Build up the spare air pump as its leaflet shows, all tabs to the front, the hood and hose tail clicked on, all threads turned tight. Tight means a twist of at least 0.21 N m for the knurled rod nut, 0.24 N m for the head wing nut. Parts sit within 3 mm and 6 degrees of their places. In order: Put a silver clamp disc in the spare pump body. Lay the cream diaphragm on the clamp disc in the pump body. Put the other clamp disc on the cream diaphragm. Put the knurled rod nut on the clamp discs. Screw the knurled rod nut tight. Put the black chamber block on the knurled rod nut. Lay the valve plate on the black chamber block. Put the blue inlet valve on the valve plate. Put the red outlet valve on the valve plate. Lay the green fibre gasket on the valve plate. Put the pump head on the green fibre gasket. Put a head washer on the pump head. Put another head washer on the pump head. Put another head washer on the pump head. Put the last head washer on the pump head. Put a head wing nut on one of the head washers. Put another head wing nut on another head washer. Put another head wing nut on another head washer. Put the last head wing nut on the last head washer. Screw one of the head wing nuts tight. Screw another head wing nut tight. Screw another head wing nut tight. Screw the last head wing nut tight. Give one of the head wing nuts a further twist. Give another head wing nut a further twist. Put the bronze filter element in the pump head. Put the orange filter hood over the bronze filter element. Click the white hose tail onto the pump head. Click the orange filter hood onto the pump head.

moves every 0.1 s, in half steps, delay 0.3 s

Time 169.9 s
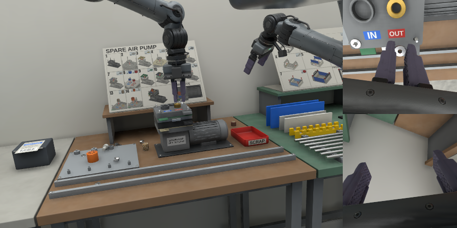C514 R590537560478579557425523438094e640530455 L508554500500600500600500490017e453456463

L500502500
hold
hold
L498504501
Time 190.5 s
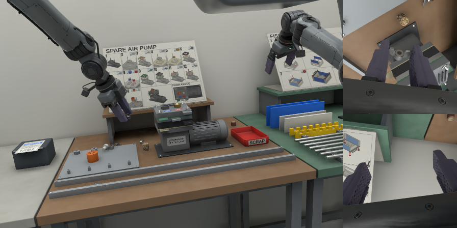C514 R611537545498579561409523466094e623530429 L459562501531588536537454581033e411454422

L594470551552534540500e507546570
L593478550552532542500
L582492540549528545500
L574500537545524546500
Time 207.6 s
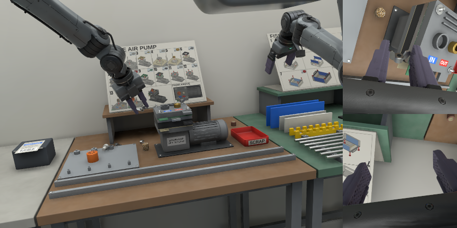C514 R611537545498579561409523466094e623530430 L472557498526585545586458530032e411455420

L587488510564522516500e523606554
L582500506567518519500
L579508506569514522500
L568516502564508522500
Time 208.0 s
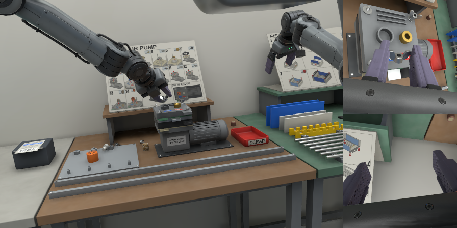C514 R611537545498579561409523466094e624530430 L496548501535555575592463485032e412465423

L549522502552506518500
L528522502536504514500
L513518500516500507500
L504512499504500502500
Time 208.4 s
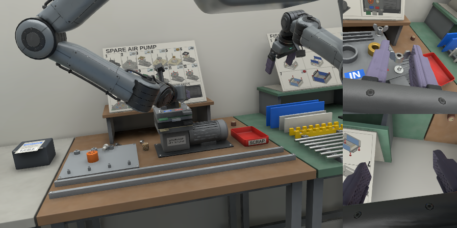C514 R611537545498579561409523466094e624530430 L511550502537520591593491464032e423492433

L500506500
hold
L500500500500500500500
hold
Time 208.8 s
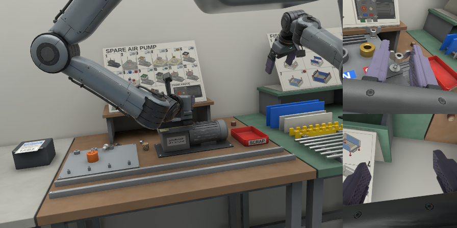C514 R611537545498579561409523466094e624530430 L514553502537511592593500462032e430501434

L500502500502500499500
L498506501503500500500
L498510501503500500500
L500512500502500499500
L500512500502500499500
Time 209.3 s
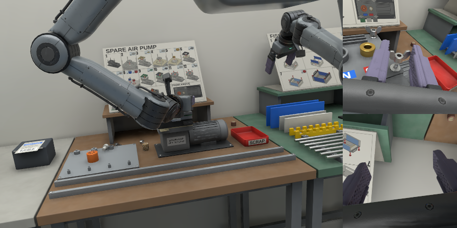C514 R611537545498579561409523466094e624530429 L514554502537510592593500462032e430502434

L500508500
L500506500
hold
hold
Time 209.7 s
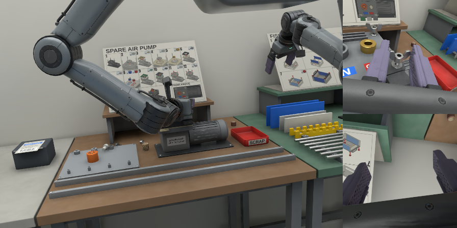C514 R611537545498579561409523466094e624530429 L514556503537509592593500462032e432503434

L500500500500500500510
hold
hold
hold
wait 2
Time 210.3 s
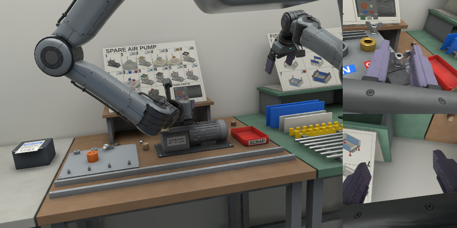C514 R611537545498579561409523466094e624530429 L514557503538508592593500462032e432504434

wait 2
L498490501500500500506
L494480502497498500500e487484506
L477468510488494502500
L456460519479490503500
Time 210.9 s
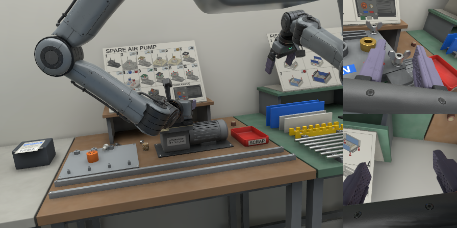C514 R611537545498579561409523466094e624530429 L514557503537508592593500462042e432504434

L427464531470486502500
L408476540464484501500
L397492543464484504500
L393506544467484505500
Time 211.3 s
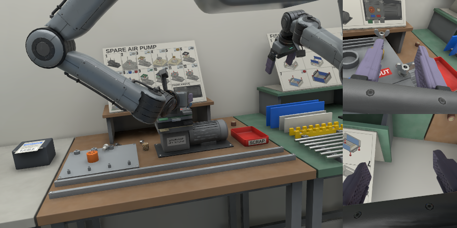C514 R611537545498579561409523466094e623530429 L509550505533517593594498467048e426496434

L393518544469484503500
L395528543470484502500
L396540542471482503500
L402550539473482505500
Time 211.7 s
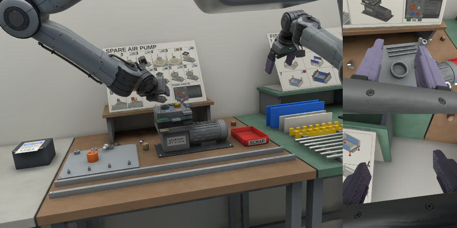C514 R611537545498579561409523466094e623530429 L487548514521541588598493480048e415476430

L409562535473484505500
L414572532473484505500e502502533
L421582528474484504500
L431590524477484504500
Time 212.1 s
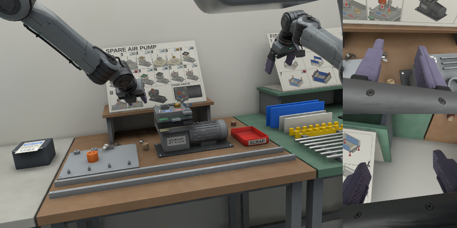C514 R611537545498579561409523466094e624530429 L466555522510558581599492493048e413466429

L446596517477484504500
L458590512480486504500
L471568509485490505500
L483546504491494502500
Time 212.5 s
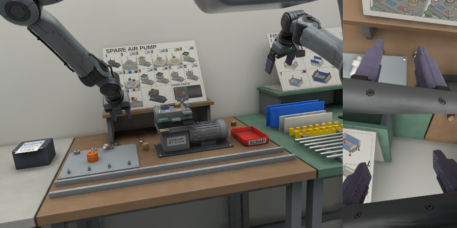C514 R611537545498579561409523466094e624530429 L446574530498574567600496508048e414470438

L493522501496496501500
hold
L500500500
hold
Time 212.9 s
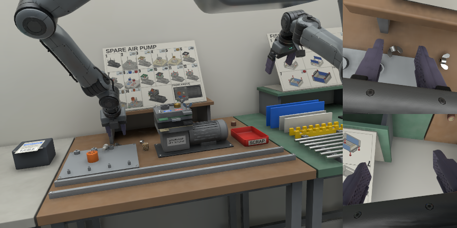C514 R611537545498579561409523466094e624530429 L439590532491581558599499516048e418478446

L500502500
L498516504
L497530508502502499500
L499540511
L498542513
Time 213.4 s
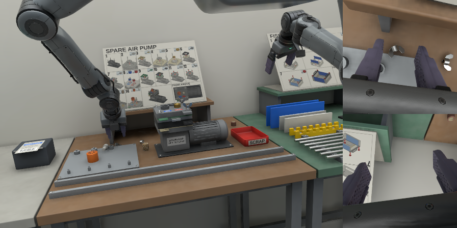C514 R611537545498579561409523466094e624530429 L439591532490581557599500517048e419478446

L498532510
L500518506502500499500
L498508501
hold
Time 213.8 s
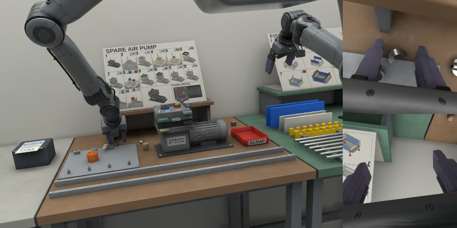C514 R611537545498579561409523466094e624530429 L438598534491581558599499516048e422484450

hold
L500502500500500500460
L500502500500500500460
L500502500500500500460
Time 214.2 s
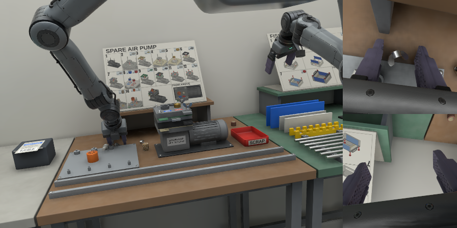C514 R611537545498579561409523466094e624530429 L438601535492581558599499516048e423486451

hold
L504502502500500500460
hold
hold
hold
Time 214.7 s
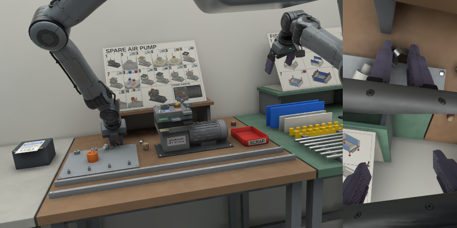C514 R610537545498579561409523466094e624530429 L437601535491581558599499516018e423486451

L499502498
hold
hold
L500494497
L502484493
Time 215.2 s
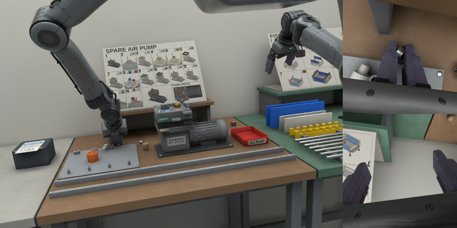C514 R611537545498579561409523466094e624530429 L438601536491581559599499516014e423486451

L508468485
L518458472
L534462450498500501500e478468471
L549472437e482476473
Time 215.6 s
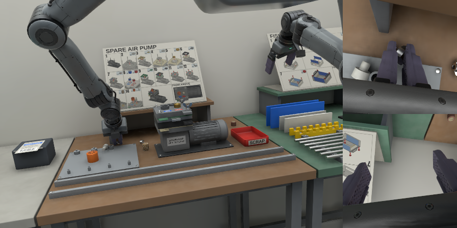C514 R611537545498579561409523466094e624530429 L438599534491581558599499516014e422485450

L548492443498500501500
L539510453497500500500
L523514472
L509512489
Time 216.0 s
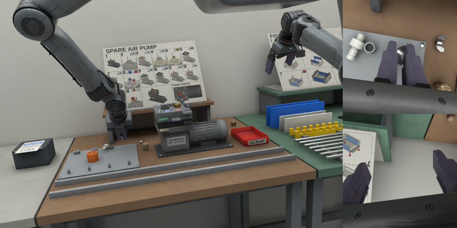C514 R611537545498579561409523466094e623530429 L445592525490581558599500516014e418479444

L502508499
hold
hold
hold
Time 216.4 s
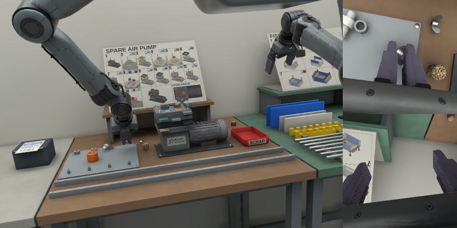C514 R611537545498579561409523466094e623530430 L451594518490582557599500516014e418480442

L500508500
L500516500
L500522500
L500524500
L500518500
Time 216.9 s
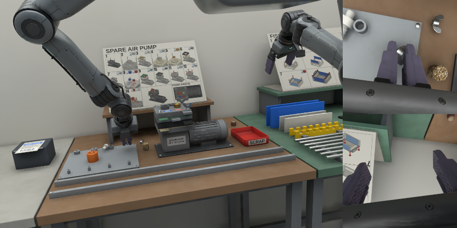C514 R611537545498579561409523466094e623530430 L451596518490582557599500516014e419481443

L500510500
L499504498
hold
hold
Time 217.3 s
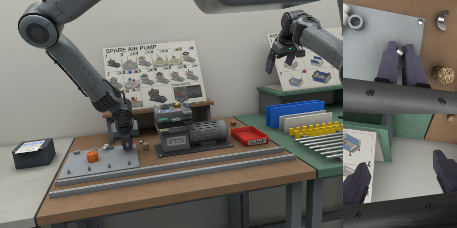C514 R611537545498579561409523466094e624530430 L451600518491582557599500516014e420484444

hold
L500502500498500501527
hold
L500502500500500500500
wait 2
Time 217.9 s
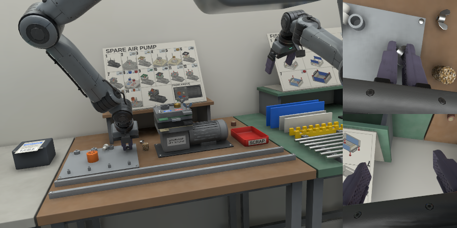C514 R611537545498579561409523466094e623530430 L451600518490582557599500516014e420484444

hold
hold
hold
L506494500500500500509
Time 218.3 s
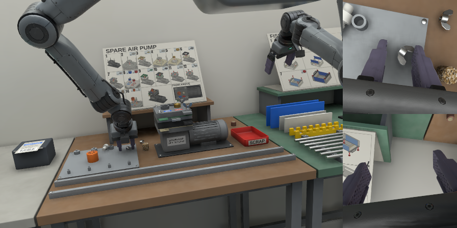C514 R610537545498579561409523466094e623530430 L450600518490582557599501517040e420484444

L507488502499496496500
L503480503494488490500
L501474502487478485500
L504472502481464477500
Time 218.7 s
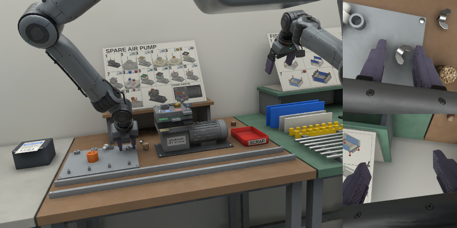C514 R611537545498579561409523466094e623530430 L451600518490582557599500516041e420484444

L504478499477454473500
L503484497472448471500
L503488497469444473500
L503490500468442478500
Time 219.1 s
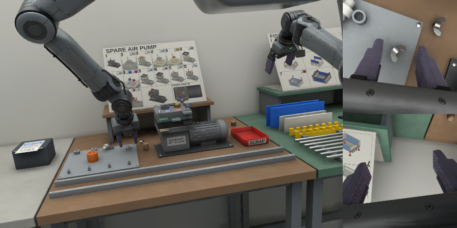C514 R611537545498579561409523466094e623530430 L452595518492588547594491533049e419480444

L506494500467442480500e519508550
L504496499469444485500
L503496497471450488500
L503500497478462493500
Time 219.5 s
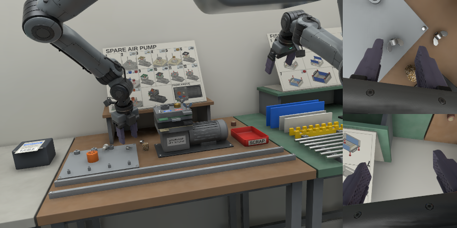C514 R611537545498579561409523466094e624530430 L453592518495597525569486571049e420480450

L502500499486476496500
L503500500493488498500
hold
hold
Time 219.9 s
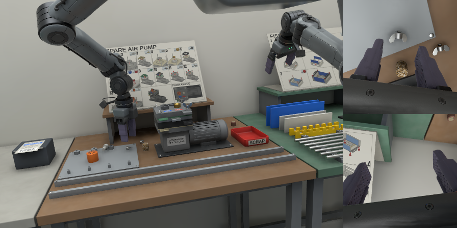C514 R611537545498579561409523466094e624530430 L453591517499600503538497593049e425483459

hold
L497516500
L497534500
L499544498
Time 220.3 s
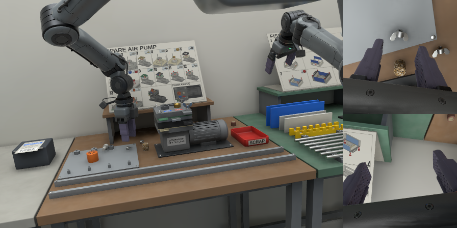C514 R611537545498579561409523466094e624530430 L454591517500600500533500595049e426483460

L499544498
L497532500500498500500
L500520500
hold
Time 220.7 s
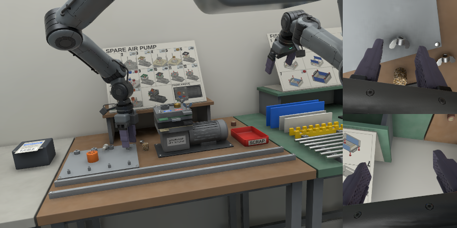C514 R611537545498579561409523466094e624530430 L453598517500600500533500595049e428486461

hold
hold
L500500500502500499478
hold
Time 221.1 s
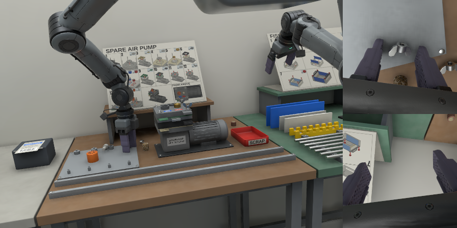C514 R611537545498579561409523466094e624530430 L453602517500600500532500595049e430489462

L500500500500500500500
hold
hold
hold
hold
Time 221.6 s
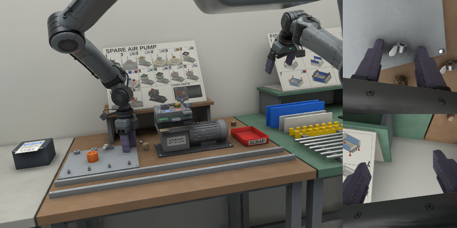C514 R611537545498579561409523466094e623530430 L453602517501600500532500595041e429489462

L500500500500500500493
L500500500500500500504
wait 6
L500492500
L500480500502500499500
L504456502503496492500
L514434504507490481500
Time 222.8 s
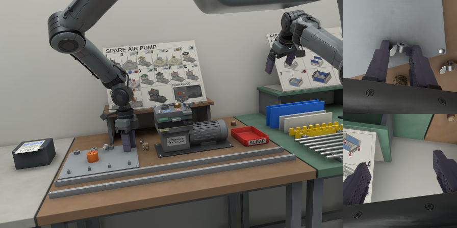C514 R611537545498579561409523466094e623530430 L453602517501600500532500595032e429489462

L529414507513480463500
L542404509518472448500
L549402511519468436500
L553406513520468431500
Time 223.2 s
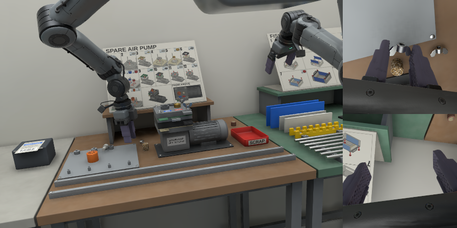C514 R611537545498579561409523466094e623530430 L456590518511599505526492596032e425484457

L554416511514470427500
L554424511512472424500e489484454
L552434511509476424500
L547444509507480423500
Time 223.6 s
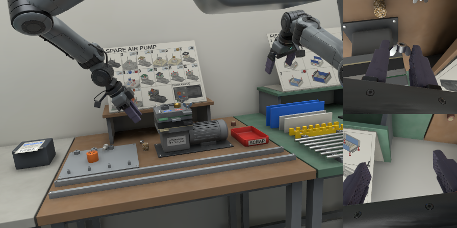C514 R611537545498579561409523466094e623530430 L466569520551582526494474596032e416475441

L547458509503482421500
L543470508502486425500
L534484505502492435500
L523500502501496449500
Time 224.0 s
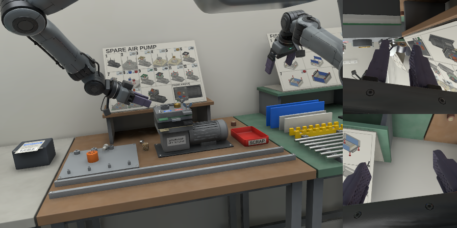C514 R611537545498579561409523466094e623530429 L478556522582541541464481591032e415475433

L514508501501498470500
L506512500501498489500
hold
hold
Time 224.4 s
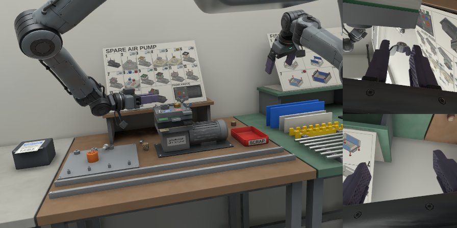C514 R611537545498579561409523466094e624530429 L484553523589505545455498589032e422490432

hold
L503504500499500498500
L503506500
L503510500499500498500
L501512502
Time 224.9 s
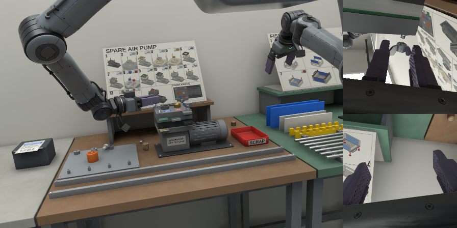C514 R611537545498579561409523466094e624530429 L484554523589500546454500589032e424493432

L500510500
L500506500
hold
hold
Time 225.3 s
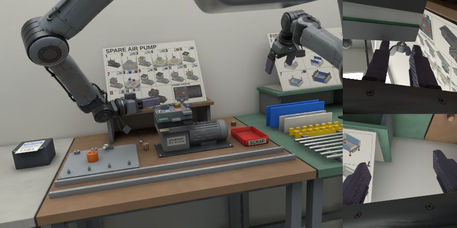C514 R611537545498579561409523466094e624530429 L485556524589500546454501589032e425495433

L500500500500500500510
hold
hold
hold
hold
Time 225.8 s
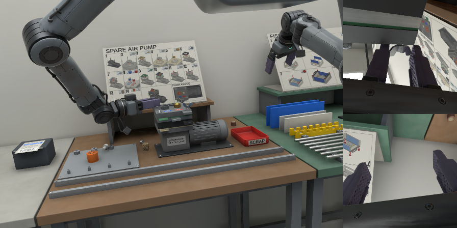C514 R611537545498579561409523466094e624530429 L485557524589499546454501589032e426495433

hold
L502492499500500500504
L500482497497500503500
L495470485491496511500
L489462475483492520500
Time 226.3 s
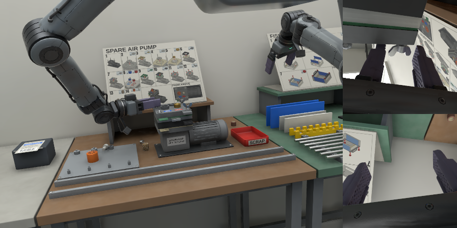C514 R611537545498579561409523466094e624530429 L485557524589499546454501589042e426495433

L478470469472486532500
L468488472465482543500
L460518490462478548500
L454548511461476547500
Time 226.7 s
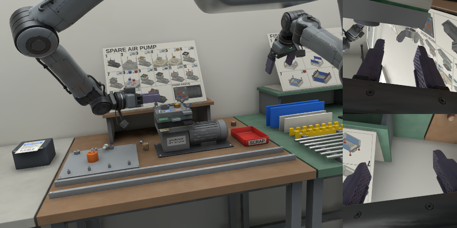C514 R611537545498579561409523466094e623530429 L484551521587510548451504587046e420486427

L451572529467478541500
L453588540472480537500
L461598544476482531500e520560548
L468600543481486527500
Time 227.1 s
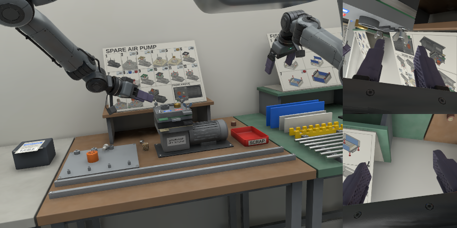C514 R611537545498579561409523466094e624530429 L476554518568551552436508576046e414470423

L474594541484488521500
L480584535487490519500
L485566526490492513500
L492542518494494508500
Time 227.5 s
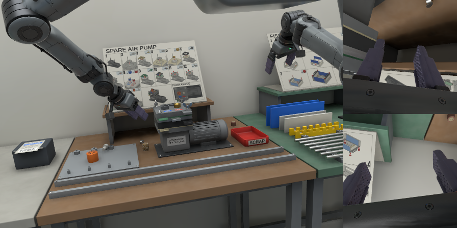C514 R611537545498579561409523467094e624530430 L467575527546575548425504566046e418482432

L495520507
L498504501
hold
hold
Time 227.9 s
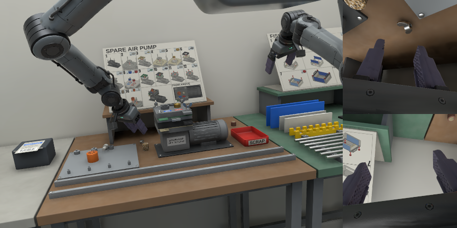C514 R611537545498579561409523466094e624530430 L464589533536582545421501561046e424492441

L503516503501500502500
L504532507
L508540509
L506540510
